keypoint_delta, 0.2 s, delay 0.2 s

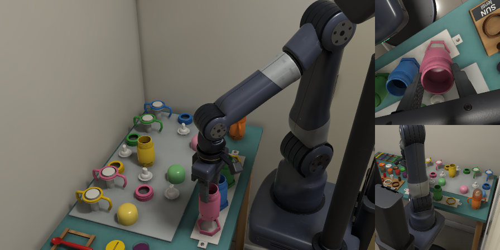R 48 735 733, 0 100 0, -53 0 -85, 45. Base. Camera 883, -1 58 82, 100 1 0

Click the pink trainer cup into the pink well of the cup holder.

R501533501497499493501499504 B500500500
